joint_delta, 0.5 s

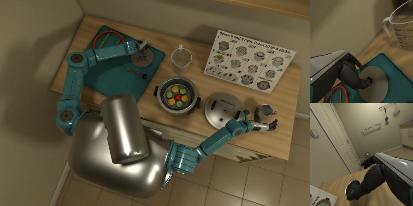R joints 4 4 37 105 -27 -45 104, 422 -603 156, 84 -29 -45, -33 -94 0, 92, tips 15 -7 124, 21 101 125, 4 100 125. L joints 80 28 -99 73 51 -48 59, 612 155 114, -1 -2 -100, -100 8 1, 26, tips 15 -18 124, 15 -76 126, 7 -43 74. Torso joints 417. Base. Camera -42 -202 1395, 27 14 -95, 32 -95 -5

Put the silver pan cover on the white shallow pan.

R500499500497498503501501t500499500i500500500m500500500 L486473484413496525512501t500500500i500499500m500500500 T501 B500500500
